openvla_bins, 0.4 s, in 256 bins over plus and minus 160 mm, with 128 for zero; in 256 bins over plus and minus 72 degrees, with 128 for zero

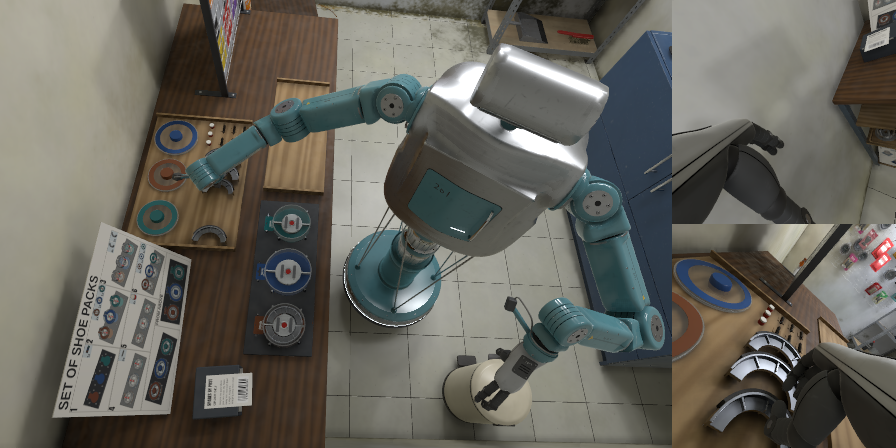R -366 -148 1290, -9 41 91, 23 -88 42, 8, tips 18 31 107, 18 63 108, 6 43 74. L 343 335 883, -9 42 90, 51 -76 40, 96, tips 15 12 123, 21 -106 124, 4 -106 125. Base. Camera 1176, 9 -42 -90

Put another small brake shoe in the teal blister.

127 133 139 128 128 128 20 128 128 128 128 128 128 128 128 128 128 128 128 128 128 128 255 128 128 128 128 128 128 128 128 128 128 128 128
